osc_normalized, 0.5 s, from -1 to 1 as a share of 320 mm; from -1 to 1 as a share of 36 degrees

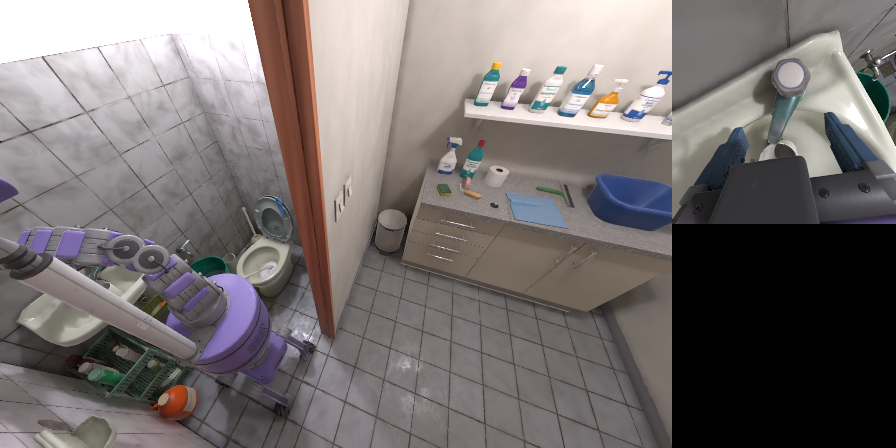R 708 36 905, 45 -15 -88, -31 -95 0, 94. Base. Camera -596 153 1785, 26 -64 -73, -94 -35 -3

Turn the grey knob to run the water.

[0.127, -0.093, -0.010, -0.006, 0.016, -0.279, -0.84, 0.000, 0.000, 0.000]
